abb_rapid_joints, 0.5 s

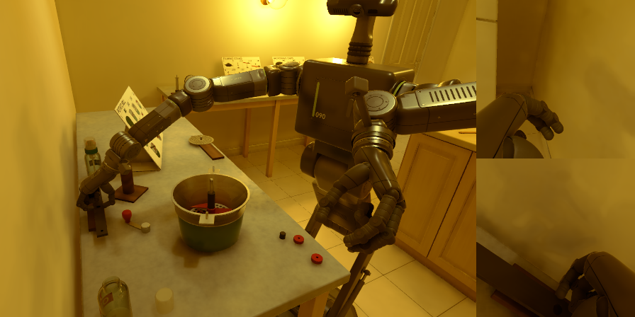R joints 79 35 -113 42 -97 31 -143, 666 -404 28, 0 0 -100, 97 -26 0, 13, tips 17 26 107, 17 65 108, 6 44 68, -10 40 60, -21 40 54. L joints 126 53 -127 122 -135 81 -13, 534 292 331, 74 -20 -64, -26 -97 0, 44, tips 15 -17 124, 24 -76 125, 6 -77 125, -10 -40 66, -22 -40 59. Torso joints 378. Base. Camera 866 433 584, -62 -66 -43, -74 67 5
T_ROB_R: MoveAbsJ [79.5,35.0,-112.8,41.9,-97.0,31.1,-143.4], vmax, fine, tool0;
T_ROB_R: g_MoveTo 12.8;
T_ROB_R: Set_thumb [17.3,26.4,107.1];
T_ROB_R: Set_index [17.4,64.9,108.4];
T_ROB_R: Set_middle [6.2,43.7,67.7];
T_ROB_R: Set_ring [-9.7,40.5,59.8];
T_ROB_R: Set_little [-20.8,40.0,54.3];
T_ROB_L: MoveAbsJ [126.4,53.1,-126.8,121.9,-135.5,81.3,-13.0], vmax, fine, tool0;
T_ROB_L: g_MoveTo 44.2;
T_ROB_L: Set_thumb [14.9,-17.2,123.9];
T_ROB_L: Set_index [23.5,-76.2,125.0];
T_ROB_L: Set_middle [6.3,-76.5,125.2];
T_ROB_L: Set_ring [-9.7,-40.4,66.2];
T_ROB_L: Set_little [-21.7,-39.5,59.1];
Set_torso [378.2];
Set_base [0.0,0.0,0.0];

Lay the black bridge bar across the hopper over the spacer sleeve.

T_ROB_R: MoveAbsJ [83.3,38.2,-114.5,49.1,-100.7,33.0,-138.4], vmax, fine, tool0;
T_ROB_R: g_MoveTo 0.0;
T_ROB_R: Set_thumb [17.3,33.0,104.1];
T_ROB_R: Set_index [18.6,55.9,104.6];
T_ROB_R: Set_middle [6.2,43.7,63.2];
T_ROB_R: Set_ring [-9.7,41.5,56.8];
T_ROB_R: Set_little [-21.2,40.7,51.2];
T_ROB_L: MoveAbsJ [126.4,53.0,-126.8,121.8,-135.5,81.3,-13.0], vmax, fine, tool0;
T_ROB_L: g_MoveTo 44.0;
T_ROB_L: Set_thumb [15.0,-17.3,123.9];
T_ROB_L: Set_index [23.5,-76.3,125.0];
T_ROB_L: Set_ring [-9.7,-40.3,65.6];
T_ROB_L: Set_little [-21.4,-39.5,58.4];
Set_base [0.0,0.2,0.0];
